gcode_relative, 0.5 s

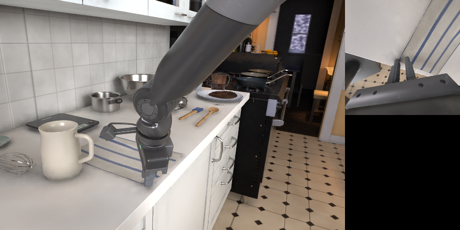R 479 161 937, 34 0 -94, 94 -1 34, 15. Camera -28 284 1257, 90 -32 -30, -32 -95 4

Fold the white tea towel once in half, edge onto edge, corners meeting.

G91 G1 X-15.5 Y-0.5 Z30.7 A-0.3 B1.0 C0.0 S50.5
